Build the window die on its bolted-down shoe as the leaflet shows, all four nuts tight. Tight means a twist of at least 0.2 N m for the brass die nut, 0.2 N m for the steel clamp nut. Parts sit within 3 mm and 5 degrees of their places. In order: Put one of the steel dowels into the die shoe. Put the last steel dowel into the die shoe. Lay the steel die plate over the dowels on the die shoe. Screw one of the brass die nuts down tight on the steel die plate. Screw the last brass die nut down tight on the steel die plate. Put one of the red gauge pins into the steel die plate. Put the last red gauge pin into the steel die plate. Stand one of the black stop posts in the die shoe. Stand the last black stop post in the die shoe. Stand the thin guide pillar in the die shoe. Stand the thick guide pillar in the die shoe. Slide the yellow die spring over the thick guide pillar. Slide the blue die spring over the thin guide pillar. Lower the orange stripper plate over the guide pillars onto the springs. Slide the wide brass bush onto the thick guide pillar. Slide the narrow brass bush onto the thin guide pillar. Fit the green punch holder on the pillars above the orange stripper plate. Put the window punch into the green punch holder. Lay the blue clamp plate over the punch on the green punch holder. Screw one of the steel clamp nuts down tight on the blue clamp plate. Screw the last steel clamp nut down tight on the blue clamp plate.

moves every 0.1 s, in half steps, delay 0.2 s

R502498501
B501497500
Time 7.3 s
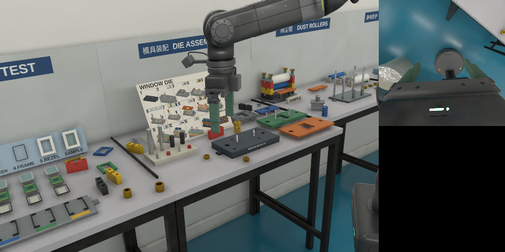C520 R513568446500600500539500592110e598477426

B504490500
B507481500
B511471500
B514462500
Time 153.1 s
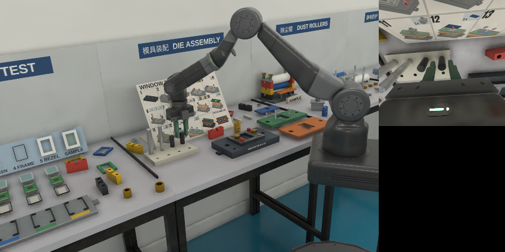C520 R482629580500600500586500552019e546514543

hold
R503492499
R503482499
R500468500
R504458501
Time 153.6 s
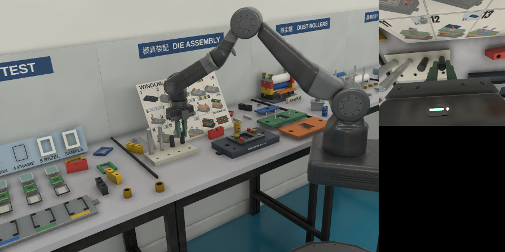C520 R482628580500600500586500552019e547513543

R530452506
R557450512
R581458518
R593474520
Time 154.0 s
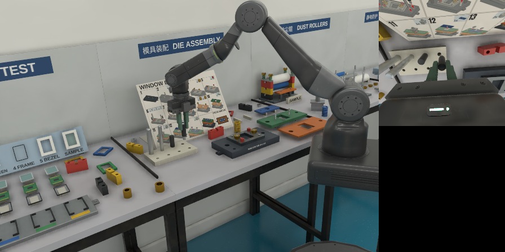C520 R488618581500600500586500552019e554506542

R598484522
R600484523
R602484524
R600486523
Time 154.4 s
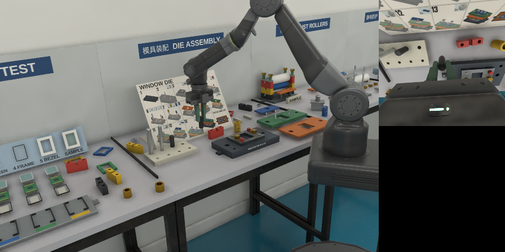C520 R509614586500600500585501552019e567496544

R598486522
R598486522
R598488522
R594492521
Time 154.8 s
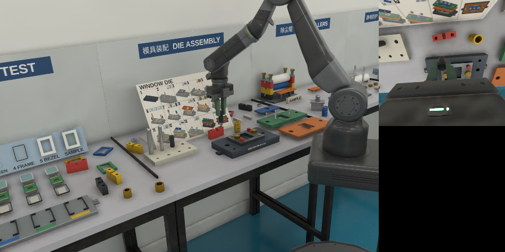C520 R531611591500600500586501552019e580488545

R591496520
R587502518
R581510518
R572518517
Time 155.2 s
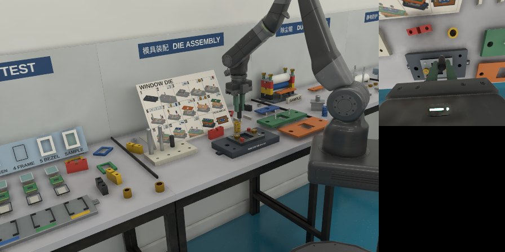C520 R551611596500600500586501552019e590484546

R557532512
R542542508
R524538504
R511528500
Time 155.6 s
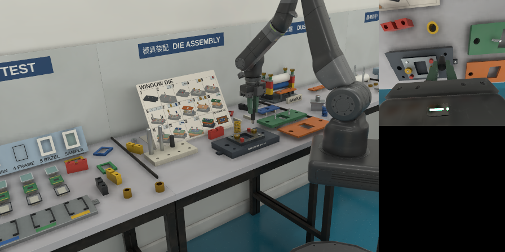C520 R564618599500600500585500552019e592485551

R503514499
hold
R501498498
hold
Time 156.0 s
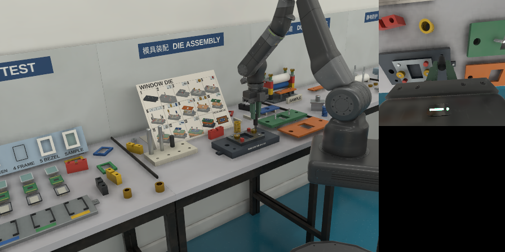C520 R565622600500600500586500552019e590487554

hold
hold
hold
R501498496
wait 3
R501502498
R501508498
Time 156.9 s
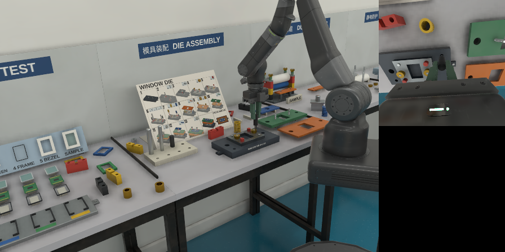C520 R565622599500600500586500552019e590487554

R501512498
R501510498
hold
hold
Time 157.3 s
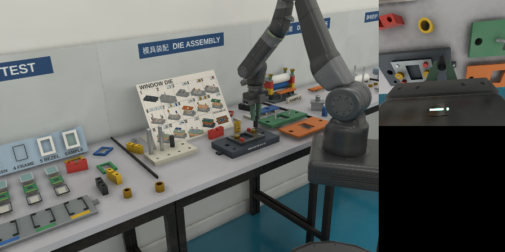C520 R565624599500600500586500552019e588488555

hold
R501506498
R501512498
R501516498
R501514498
